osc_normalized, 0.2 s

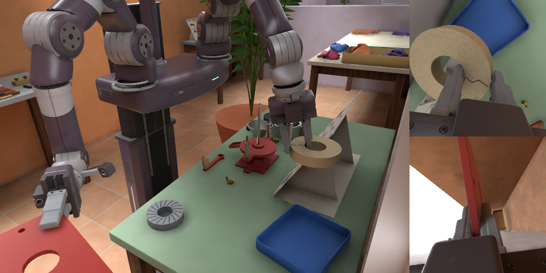R 298 -585 279, 79 -61 1, 0 -1 -100, 12. L 520 -107 282, 19 9 -98, -85 -47 -21, 38. Base. Camera 743 -718 622, -57 69 -44, 79 62 -4

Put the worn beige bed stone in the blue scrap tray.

[0.000, 0.000, 0.000, 0.000, 0.000, 0.000, 0.99, 0.002, -0.002, -0.001, 0.000, 0.000, 0.000, 0.25, 0.152, -0.006, -0.034]
